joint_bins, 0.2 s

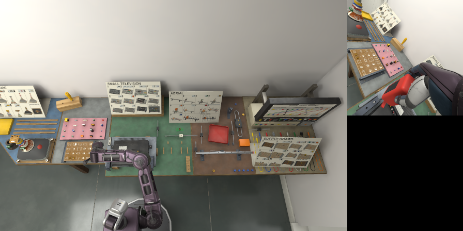R joints 111 -6 -97 84 76 -71 74, 477 207 1085, 0 0 -100, 93 37 0, 36, tips 12 15 105, 18 63 105, 4 63 105, -10 63 102, -24 59 92. Torso joints 663. Base. Camera 51 -251 2472, 43 -2 -90, -3 -100 1

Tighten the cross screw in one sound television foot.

126 127 127 129 127 128 129 68 128 128 128 128 128 128 128 128 128 128 128 128 128 128 128 128 128 128 128
